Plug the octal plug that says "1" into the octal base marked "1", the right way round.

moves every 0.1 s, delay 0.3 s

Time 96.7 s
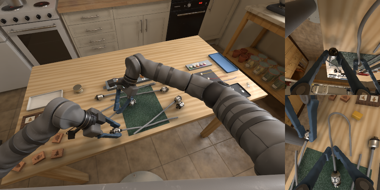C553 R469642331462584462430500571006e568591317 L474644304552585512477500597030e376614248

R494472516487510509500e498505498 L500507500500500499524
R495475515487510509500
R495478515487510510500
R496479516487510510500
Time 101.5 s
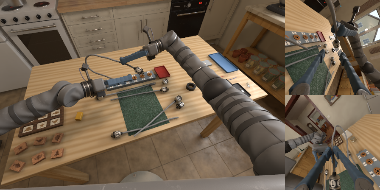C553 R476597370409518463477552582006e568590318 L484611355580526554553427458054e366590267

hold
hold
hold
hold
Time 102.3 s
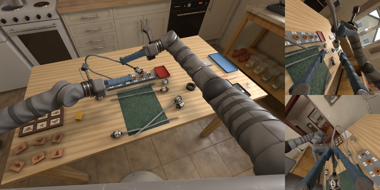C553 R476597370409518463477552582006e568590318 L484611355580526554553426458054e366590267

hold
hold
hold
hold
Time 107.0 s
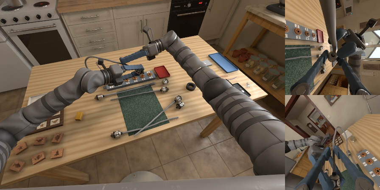C553 R476597370409518463477552582023e568590318 L499609369575531558545412489030e385604280

R507499503
R520496508
R534494513 L497501502500500502500
R545493515 L493505504502501506500
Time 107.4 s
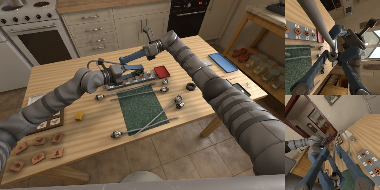C553 R476597370409518463477552582028e568590318 L499609369575531558545411489030e385604280

R550493514500500500540 L487509507504503511500
R553493513500500500540 L483512509506505516500
R550494512500500500540 L480513511507506519500e489475510
R544495510500499500540 L478513511507506520500
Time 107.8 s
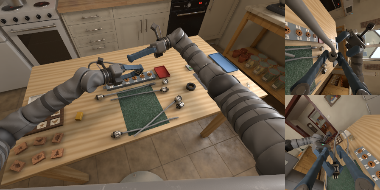C553 R488595374409518463477552582028e572586319 L498610370574533558548413488030e385603281

R532496508500499500540 L478513511507506521500
R518498504500499499540 L478512511507506521500
R507499501500500499540 L479512511507506521500
R502500500500500500540 L479512511507507521500
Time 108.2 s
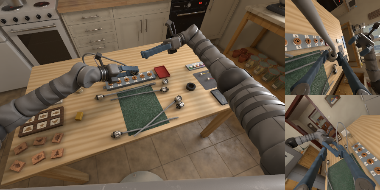C553 R504593378409517463477552582054e578580320 L491614373570544556564427477030e381596284

R500500500500500500540 L478512512507507521500
R500500500500500500527 L478512512508507521500
L478512513508507521500
L477513513508507521500
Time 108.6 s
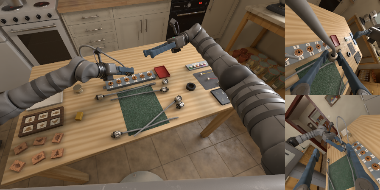C553 R507593379409518463477553582110e579578321 L484619377562555556578447466030e379588287

L476514515507507521500
L475517515507508521500
L476522516507508520500e501483509
L476530516507507518500e502482509
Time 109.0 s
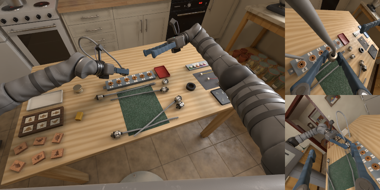C553 R507593379409518463477553582124e579578321 L476623381552564556584471455030e378581290

L480534513506505514500e503484509
L487533508e503490507
L493526504e503495505
hold
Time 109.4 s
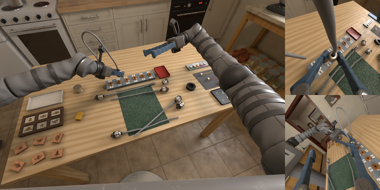C553 R507593379409518463477553582124e579578321 L468631387542570558584494446030e379576293

hold
hold
hold
hold
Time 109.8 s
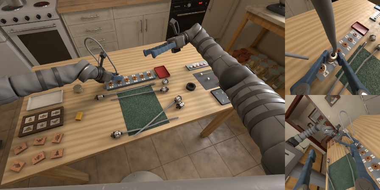C553 R507593379409518463477553582124e579578321 L465639389540570559583499444030e380573295

hold
hold
hold
hold
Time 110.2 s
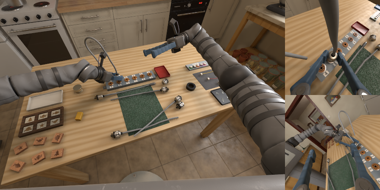C553 R507593379409518463477553582124e579578321 L465639389540570559583499445030e380573295

hold
hold
hold
hold
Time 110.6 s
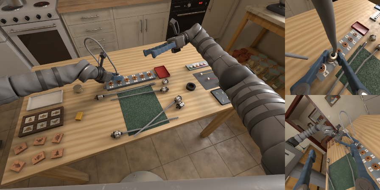C553 R507593379409518463477553582124e579578321 L465639389540570559583499445030e380573295

hold
L500502500
L500507501501501501500
L500512502
L500513502
L500511501
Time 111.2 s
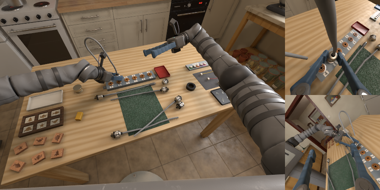C553 R507593379409518463477553582124e579578321 L465640389540570559583499445030e380573295

L500509500
L500509500
L499509499
L499511499
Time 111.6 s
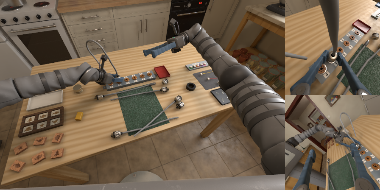C553 R507593379409518463477553582124e579578321 L465644389540570559583500444030e381575295

L499513499
L499515498499500501500
L499517498
L499520498
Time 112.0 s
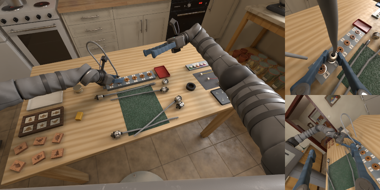C553 R507593379409518463477552582124e579578321 L465645389540570559583500444030e381576295

L499522498
L499523498
L499523498
hold
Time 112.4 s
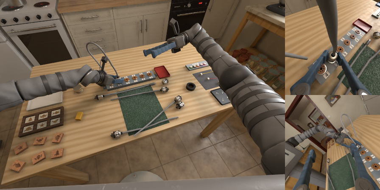C552 R508592388409518462476552582124e580577331 L466645398540569560583501444030e382577303

hold
hold
L499514498
L499508499e502496504
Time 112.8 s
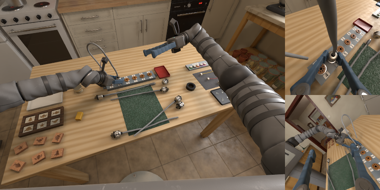C552 R508592388409518462476552582124e580577331 L466646398540569560583501444030e382577303

L499504500e502491505
L499501500e502488506
L499500500
hold
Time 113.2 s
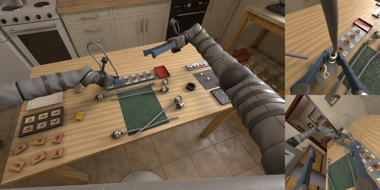C553 R507593379409518463477552582124e579578321 L465647389540569560583500444030e381577295

hold
hold
L499498500
L499497500
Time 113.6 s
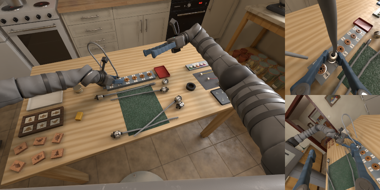C553 R507593379409518463477553582124e579578321 L465647389540570559583500444030e382574296

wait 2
L499498500500500500516
L498498499500500500540
L493490491
L487481481500500501540
L478469468500500501540
L474463461500500500540
L474465461499501500540
R500500500 L474465460499501500540
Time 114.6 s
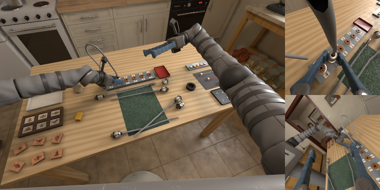C553 R507593379409518463477553582124e579578320 L464645387540570559583500444039e379573294

L476467462499501500522
L480472468
R500500500 L487482479
L494491489500500500500
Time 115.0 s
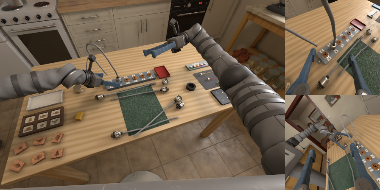C553 R507593379409518463477552582124e579578321 L455633374539571559583501444117e367566283

hold
hold
hold
hold
